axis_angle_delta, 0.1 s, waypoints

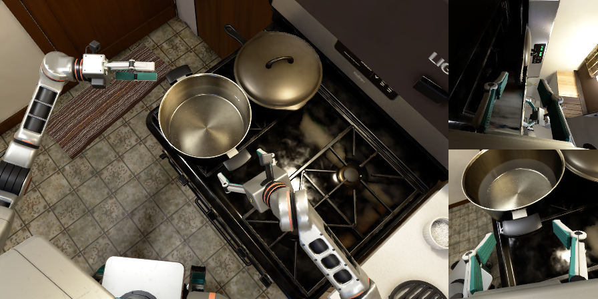R 487 -320 1055, 55 43 -71, 62 -79 0, 115. L 746 -28 1067, 11 -99 -9, -14 -10 99, 64. Camera 189 -296 2029, 33 3 -94, 9 -100 0

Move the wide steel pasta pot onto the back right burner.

right position: 1.9 1.5 -2.4; rotation: 0.55 -0.54 -0.63 0.5
left position: 1.1 -7.0 -1.8; rotation: -0.61 0.77 0.17 9.8; gripper: 6.4
